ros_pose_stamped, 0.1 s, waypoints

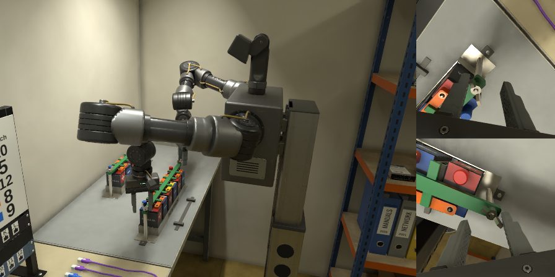R 374 -211 141, 0 0 -100, 61 -79 0, 43. L 390 222 141, 1 0 -100, 86 51 1, 42. Base. Camera -12 1121 749, 19 -92 -33, -98 -21 5
right_pose: {position: {x: 0.3745, y: -0.2107, z: 0.1407}, orientation: {x: 0.947, y: 0.321, z: 0.000, w: 0.001}}
right_gripper: {position: 0.0427}
left_pose: {position: {x: 0.3896, y: 0.2216, z: 0.1408}, orientation: {x: 0.494, y: 0.869, z: 0.002, w: 0.004}}
left_gripper: {position: 0.0424}
base: {forward: 0.0000, left: 0.0000, turn_left: 0.000}

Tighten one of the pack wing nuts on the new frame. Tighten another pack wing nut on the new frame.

right_pose: {position: {x: 0.3765, y: -0.2139, z: 0.1404}, orientation: {x: 0.947, y: 0.321, z: -0.001, w: 0.002}}
right_gripper: {position: 0.0423}
left_pose: {position: {x: 0.3857, y: 0.2201, z: 0.1403}, orientation: {x: 0.495, y: 0.869, z: 0.001, w: 0.003}}
left_gripper: {position: 0.0422}
base: {forward: -0.0001, left: 0.0000, turn_left: -0.001}
